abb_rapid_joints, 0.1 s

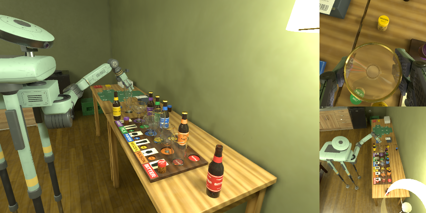R joints -91 94 60 72 98 87 -3, 659 549 242, 49 21 -85, 40 -92 0, 66. Torso joints 596. Base. Camera 446 -971 602, 29 90 -33, 95 -30 2
MoveAbsJ [-90.5,93.7,59.9,71.8,98.5,87.5,-3.4], vmax, fine, tool0;
g_MoveTo 65.6;
Set_torso [595.6];
Set_base [0.0,0.0,0.0];

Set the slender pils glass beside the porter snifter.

MoveAbsJ [-90.4,94.1,59.7,71.5,98.3,87.7,-3.4], vmax, fine, tool0;
g_MoveTo 55.2;
Set_base [0.2,0.0,0.0];
